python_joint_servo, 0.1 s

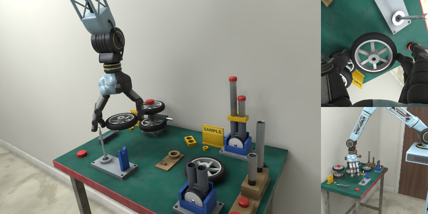R joints -21 50 -4 104 9 26 -130, 679 209 119, 0 2 -100, -76 65 1, 113, tips 0 -71 176, 30 95 176, 0 65 178, -30 94 176. Torso joints 666. Camera 163 -387 420, 74 58 -33, 59 -80 -11
arm.servo_j([-0.374, 0.879, -0.072, 1.809, 0.165, 0.458, -2.260])
arm.gripper.move(0.113)
arm.move_thumb(0.000, -0.071, 0.176)
arm.move_index(0.030, 0.095, 0.176)
arm.move_middle(0.000, 0.065, 0.178)
arm.move_ring(-0.030, 0.094, 0.176)
torso.move(0.666)

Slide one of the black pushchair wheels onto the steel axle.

arm.servo_j([-0.399, 0.777, -0.092, 1.908, 0.182, 0.469, -2.270])
arm.gripper.move(0.098)
arm.move_thumb(0.000, -0.055, 0.177)
arm.move_middle(0.000, 0.040, 0.177)
arm.move_ring(-0.030, 0.095, 0.176)
torso.move(0.665)
